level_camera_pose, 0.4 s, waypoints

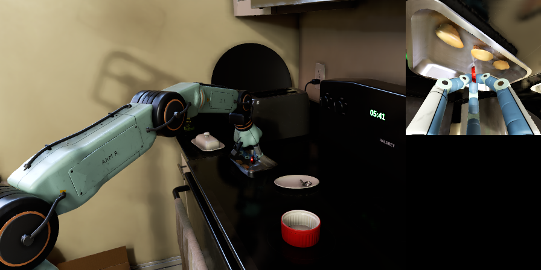R 145 483 1135, 25 89 37, -46 -23 86, 1, tips 0 -9 146, 7 6 147, -6 4 146. Camera 1435, -3 33 95, 100 8 0
R536621534525589537454477586001t500500500i500500500m500500500

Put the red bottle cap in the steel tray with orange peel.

R536622534525589537454477586000t499509495i488490492m507498496
